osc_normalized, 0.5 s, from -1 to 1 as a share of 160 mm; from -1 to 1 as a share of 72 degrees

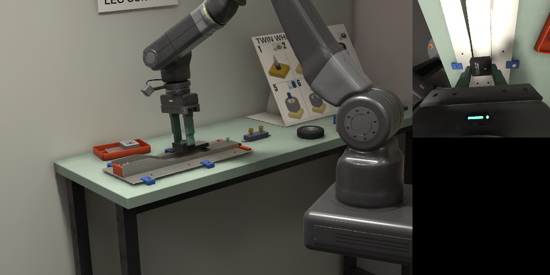R 566 -80 57, -11 5 -99, 90 -43 -12, 46. Camera -296 1410 535, 45 -85 -27, -89 -46 -5

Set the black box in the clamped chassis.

[-0.001, 0.000, -0.030, 0.000, 0.000, 0.000, 0.34]
